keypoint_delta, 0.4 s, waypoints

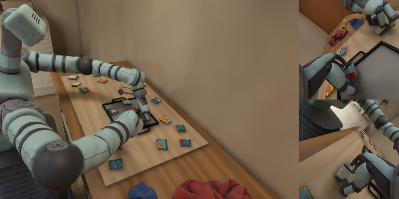R -83 600 580, 0 100 0, -49 0 87, 28, tips 13 11 90, 13 67 91, 6 36 62. L 22 587 725, 0 100 -1, -60 1 80, 24, tips 13 -14 91, 14 -64 91, 5 -38 52. Base. Camera 627, 5 54 84, 100 -10 0

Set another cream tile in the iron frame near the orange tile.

R500500500498500505502500497t501500500i500500500m500500500 L491506508523502470505497495t500495499i501507498m500500500 B500500500
